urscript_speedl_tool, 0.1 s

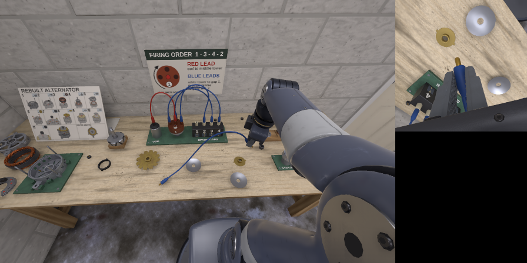R 196 420 354, -3 99 14, -41 12 -91, 14. Base. Head -2 46. Camera 663, 0 72 70, 100 0 0

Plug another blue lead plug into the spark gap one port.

speedl(in_tool([-0.146, -0.162, 0.088, 0.31, -0.71, 0.33]), a=5)
rq_move(255)
set_base([0.000, 0.000, 0.00])
set_head([0.00, 0.00])
